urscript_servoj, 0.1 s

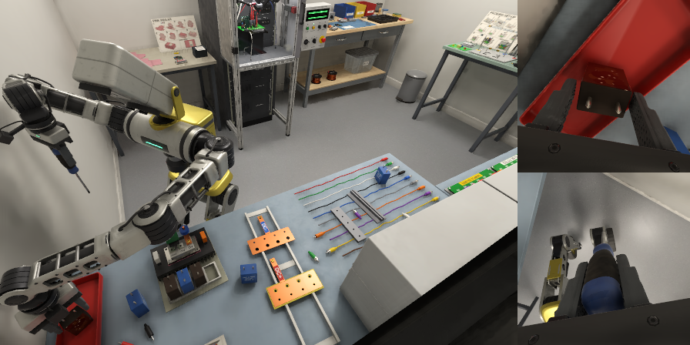R joints 132 51 -92 119 -51 103 -109, 300 -180 298, 0 0 -100, 3 -100 0, 29. L joints 92 7 -102 45 -80 84 -62, 587 78 66, 0 0 -100, -99 16 0, 60. Torso joints 392. Base. Camera 547 619 807, -64 -33 -69, -46 89 0
servoj([2.3009, 0.8893, -1.6052, 2.0852, -0.8977, 1.7949, -1.9102]) # right
rq_move(188) # right
servoj([1.6104, 0.1157, -1.7725, 0.7841, -1.4007, 1.4600, -1.0794]) # left
rq_move(117) # left
set_torso([0.392])
set_base([0.000, 0.000, 0.0000])

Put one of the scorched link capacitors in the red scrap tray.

rq_move(254) # right
servoj([1.6594, 0.1267, -1.7550, 0.8008, -1.3850, 1.5078, -1.0654]) # left
rq_move(110) # left
